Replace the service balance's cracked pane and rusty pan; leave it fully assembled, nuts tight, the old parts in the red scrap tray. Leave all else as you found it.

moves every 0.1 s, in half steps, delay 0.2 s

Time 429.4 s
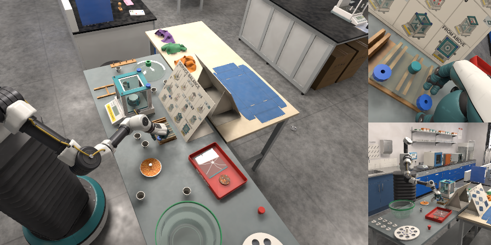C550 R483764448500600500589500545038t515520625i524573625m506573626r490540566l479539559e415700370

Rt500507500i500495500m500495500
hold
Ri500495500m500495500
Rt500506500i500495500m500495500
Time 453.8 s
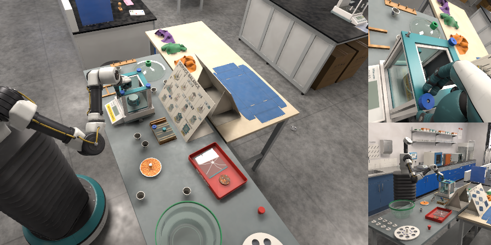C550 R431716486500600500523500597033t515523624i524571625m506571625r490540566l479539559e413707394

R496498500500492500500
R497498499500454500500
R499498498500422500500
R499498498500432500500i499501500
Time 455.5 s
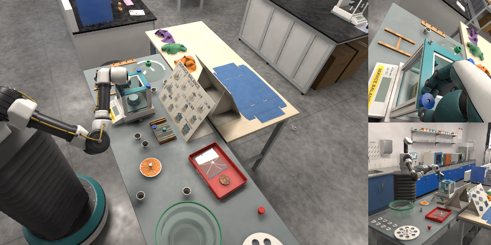C550 R430716486499600500482500598019t515530624i524564625m506564625r490540565l479539558e421698391

R498498501499530498500r500500497l501501497
R498498501499562498500
R498498501500584500500r500500497l500500498
R498498501500590500500i498487496l500500498
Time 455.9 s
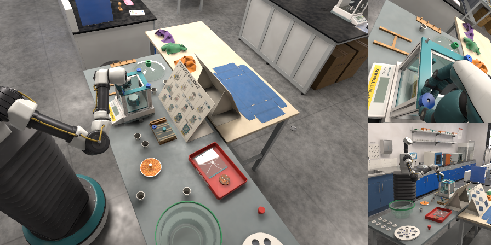C550 R430716486500600500494500600017t515530624i524563625m505563625r490540561l479540555e421699390

R498498501499590498500r500501497l500500498
R498498501497590499500
R498498501497592499500r500501498l500501499
R499498498497592499500
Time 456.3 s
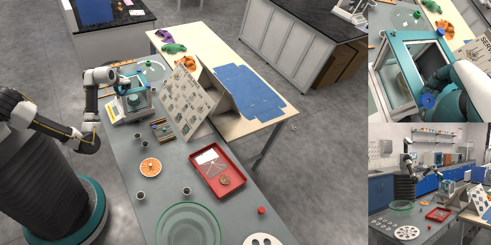C550 R430716486499600501551499586017t514530624i525562625m505563625r490541558l479540553e406713400

R499498498497592499500
R499498498497588499500t507524491r499501499l500501499
R497496499497560499500
hold
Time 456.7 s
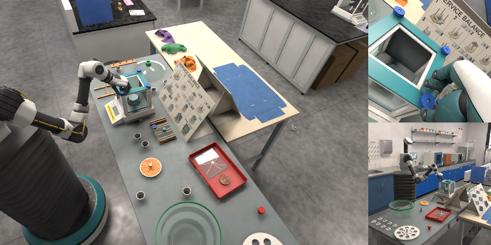C550 R430716486499600501591501541017t511530624i525562625m506563625r490541557l478541552e384721420

R498496496499506498500
Rt510525491r500501499
hold
Rt506514496i498493498m500493497r500501500
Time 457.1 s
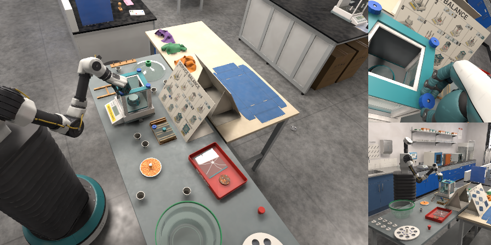C550 R430716486500600501597500523017t511530624i525561625m506563625r490542556l478542551e378720427

Rt500501500i500499500m500499500r500499500
Rt499498500i500502500m500502500
Rt500496500i500504500m500504500
Rt501493500i500509500m500508500r500499502l500499501
Rt503494500i499509500m500506500r500499506l500498504
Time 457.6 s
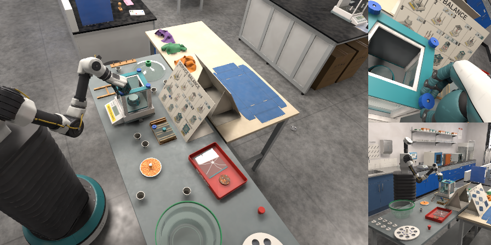C550 R430716486500600500597500523020t511529624i526563626m506564626r490542556l478542551e378720428

Ri499505500r500500505l500499503
Rt503499500i499502500r500500503l501499505
Ri499500500r500500502
Rr500500502l500500503
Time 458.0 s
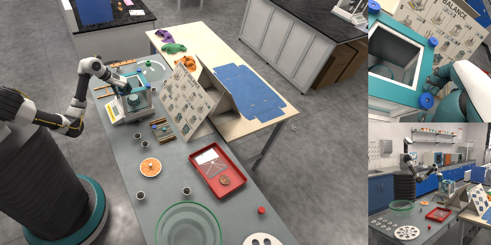C550 R430716486500600500597500523034t513522624i525572626m506571625r490541561l478540554e378720428

Ri500499500r500500502l500500502
Rr500500502
Rr500500502
Rr500500502l501500501
hold
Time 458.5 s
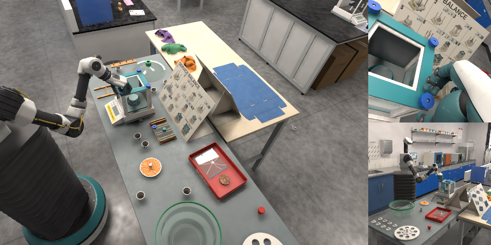C550 R430716486500600500597500523034t515522624i524571626m506571625r490541564l478539558e378720428

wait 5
R496478497t500498500i500502500m500502500
R499458489499498498500
R506454458502492492500
R516470425506484485500
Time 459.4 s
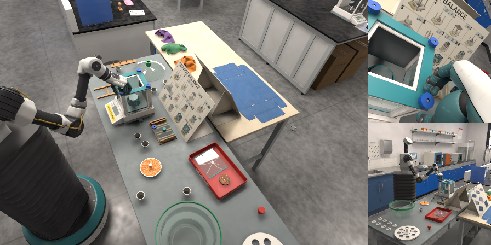C550 R430715486500600500597500523035t515522624i524571626m506572625r490541566l479539559e378719428

R534510422503476489500
R551546447501470497500
R562576484498470508500
R567586509498476513500
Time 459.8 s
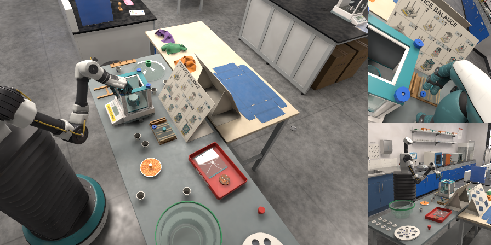C550 R434710476507600503595493532038t515520624i524573626m506573625r490541566l479539559e388721414

R570590516501482513500
R574590509502488512500
R577586494505494509500
R581582481
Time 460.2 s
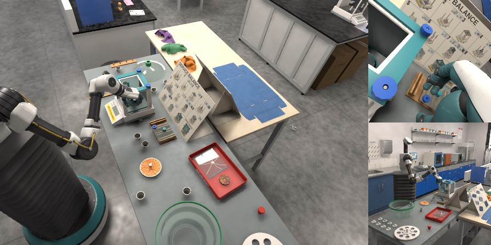C550 R448727474500600501588500548038t515520624i524573626m506573625r490541566l479539559e405714392

R581580469504504498500
R578576464502508495500
R566564470496510493500
R550550479493510492500
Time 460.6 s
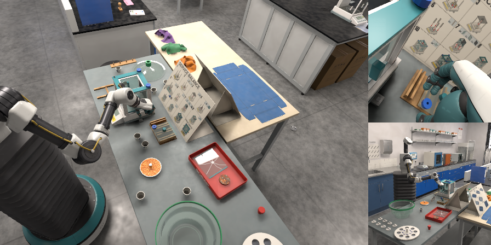C550 R463743472495600503586502550038t515520624i524573626m506573625r490541566l479539559e411709385

R527530492494506494500
hold
hold
hold
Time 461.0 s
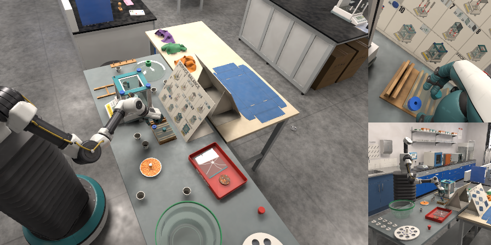C550 R474754467499600500589501545038t515520624i524573626m506573625r490541566l479539559e410710386

R499524503
R498550505
R497556506
R498540505
